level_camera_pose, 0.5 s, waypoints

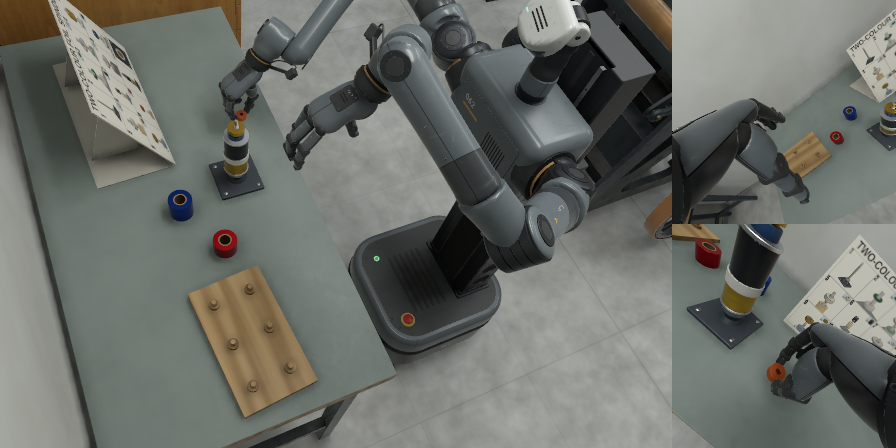R -80 1208 1009, 0 100 -2, -83 -1 -56, 12, tips 17 26 124, 25 64 125, 6 44 66, -13 41 59. L 92 822 641, 0 100 0, 91 0 41, 96, tips 17 13 122, 29 -106 123, 6 -107 125, -18 -107 121. Base. Camera 2058, 12 86 50, 99 -14 0
R480802502500600498417499444012t500500500i500500500m500500500r500500500 L523706410500600500591500541096t500500500i500500500m500500500r500500500 B500500500

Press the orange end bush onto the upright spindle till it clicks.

R479776492500600499419499441000t502508499i499492498m500501498r500502498
